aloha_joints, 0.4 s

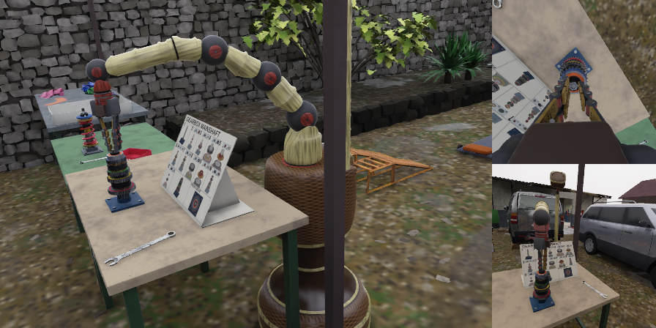R joints 15 38 11 51 0 80 -69, 758 -200 238, 0 0 -100, 80 -59 0, 18. Torso joints 106. Base. Camera 985 1333 670, -42 -84 -35, -88 48 -7
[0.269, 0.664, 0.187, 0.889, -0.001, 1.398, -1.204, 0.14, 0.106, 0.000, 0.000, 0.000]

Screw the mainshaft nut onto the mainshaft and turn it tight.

[0.270, 0.671, 0.184, 0.883, 0.005, 1.405, -0.301, 0.00, 0.106, 0.000, 0.000, 0.000]
